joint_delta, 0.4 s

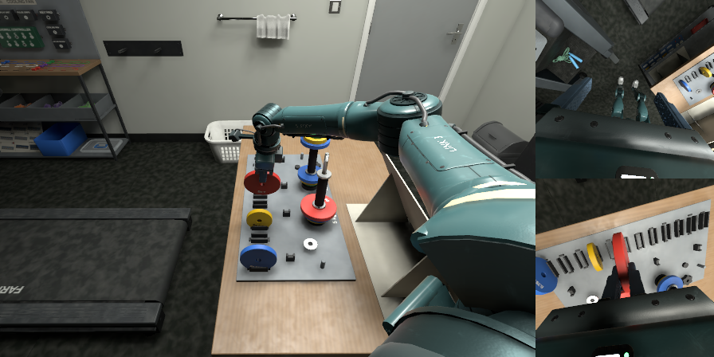R joints 84 48 -102 64 -95 62 -33, 601 -401 177, 23 -7 -97, 77 -60 23, 14. L joints 126 23 -115 63 123 -97 34, 548 179 496, 0 0 -100, 0 -100 0, 110. Torso joints 498. Base. Head -36 39. Camera 99 -51 658, 63 -46 -63, -59 -81 0

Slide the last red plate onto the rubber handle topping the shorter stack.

R613578422772157632823486 L501503500505500502502500 B500500500
